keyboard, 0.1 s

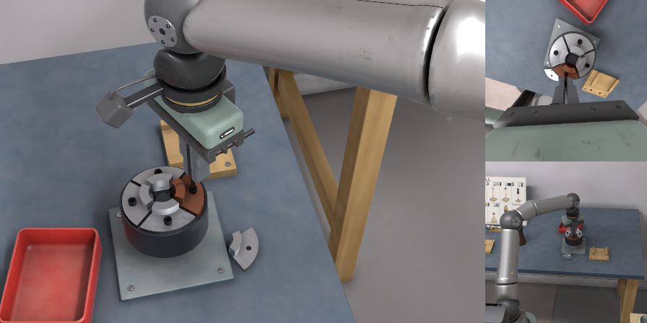R -48 623 511, -1 100 0, -64 -1 77, 4. Camera 768, 1 77 64, 100 -1 0

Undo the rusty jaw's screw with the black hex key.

> d1 f1 e3 x4
